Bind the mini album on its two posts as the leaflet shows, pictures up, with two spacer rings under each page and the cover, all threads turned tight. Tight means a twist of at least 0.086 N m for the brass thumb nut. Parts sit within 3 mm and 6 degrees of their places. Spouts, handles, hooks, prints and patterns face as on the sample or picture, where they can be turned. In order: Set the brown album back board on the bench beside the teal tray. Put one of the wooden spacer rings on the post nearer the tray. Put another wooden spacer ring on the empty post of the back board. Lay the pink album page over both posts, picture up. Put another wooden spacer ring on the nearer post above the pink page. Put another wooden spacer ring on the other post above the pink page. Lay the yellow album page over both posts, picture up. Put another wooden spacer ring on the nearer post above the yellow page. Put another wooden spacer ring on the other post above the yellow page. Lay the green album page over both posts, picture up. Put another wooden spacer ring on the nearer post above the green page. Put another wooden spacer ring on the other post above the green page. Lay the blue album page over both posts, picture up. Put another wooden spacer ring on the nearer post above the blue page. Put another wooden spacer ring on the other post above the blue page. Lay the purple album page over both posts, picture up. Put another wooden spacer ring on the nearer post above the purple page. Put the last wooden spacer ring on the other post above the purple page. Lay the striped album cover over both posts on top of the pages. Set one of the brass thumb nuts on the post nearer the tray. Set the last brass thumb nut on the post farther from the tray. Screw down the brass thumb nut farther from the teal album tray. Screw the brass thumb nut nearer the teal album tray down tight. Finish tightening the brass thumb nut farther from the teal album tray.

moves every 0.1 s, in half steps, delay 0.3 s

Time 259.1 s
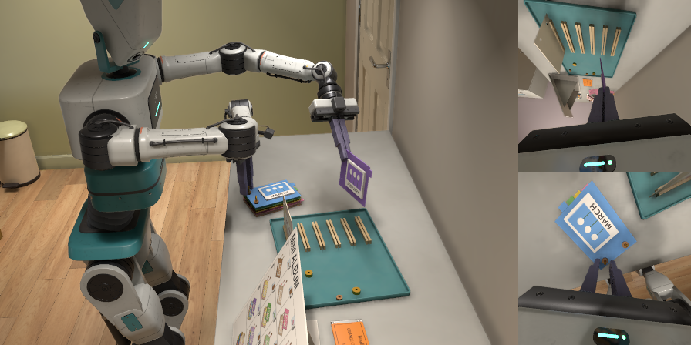C529 R477727625500600500455501411024e478648551 L548685587515562423593516532001e472638674

R520452442506500495540 L505508496478478520500
R534452424509500492540 L505510493478478520500
R543454416510498490540 L503512495478478520500
R550456416510498490540 L503512497478480520500
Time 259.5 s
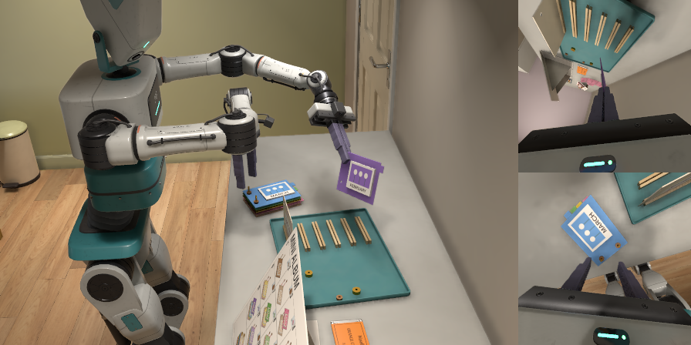C529 R479717620502600502455503411064e479642546 L550686586522553418582536545001e471642680

R557460418510500490526 L503512497476480522500
R564462420510500490500 L503514495476480522500
R569462424511500488500 L503514495476482522500
R576466429511500488500 L502514496476484522500
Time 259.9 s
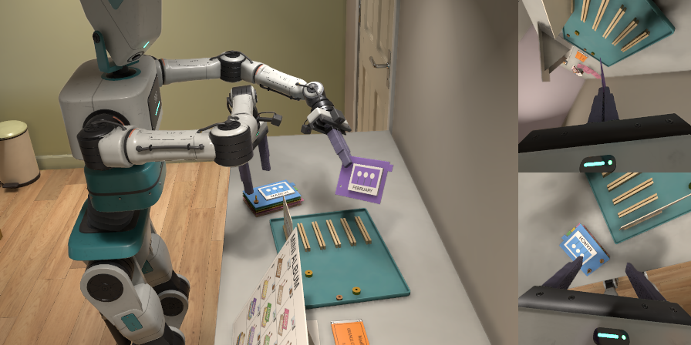C529 R489706602510599511456514411104e477637523 L550689585528542414567556549001e470648684

R583468434511500488500 L502516496476484522500
R588470440513500487500 L502520496478486520500
R591470444513500487500 L500520497480490516500
R596474451513500487500 L500518497486494511500
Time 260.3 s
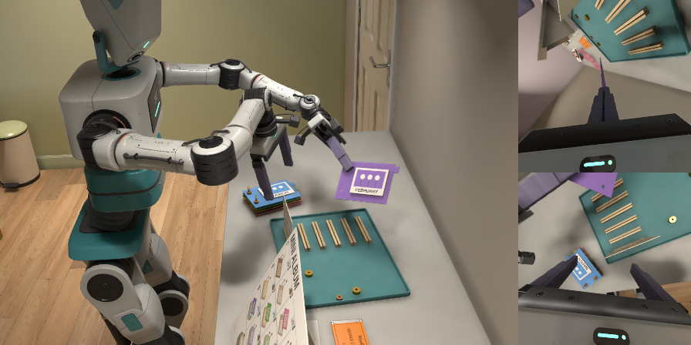C529 R505698586518596520458526413128e470636503 L551692584534532411549574545001e468655687

R601476460513500487500e491500489 L502516499492496506500
R606480469511500488500 L500510500497498503500
R606484476510500487500
R596494489508500488500
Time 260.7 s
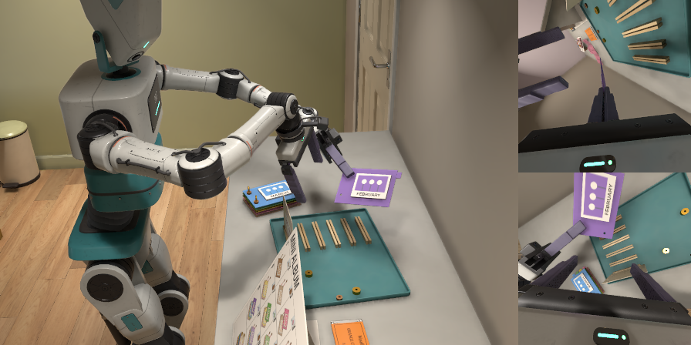C529 R525692574527592530462538416128e464638494 L551696584537524410537585538001e466663687

R581504499508500491500 L499500498500500500500
R553512506505500493500
R530516509 L500500500
hold
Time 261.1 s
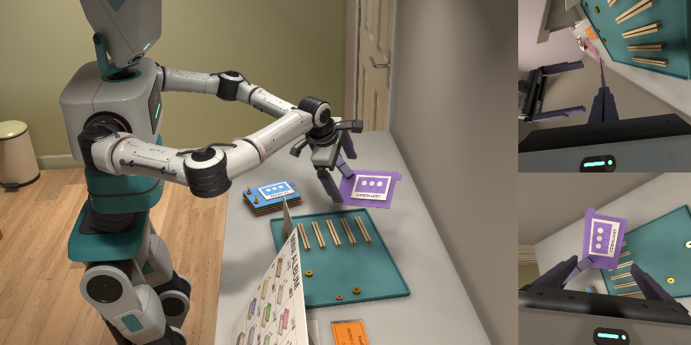C529 R547690570533587537465547419128e466639497 L551697584538524410536585538001e466665687

R503504503
hold
hold
R504512505
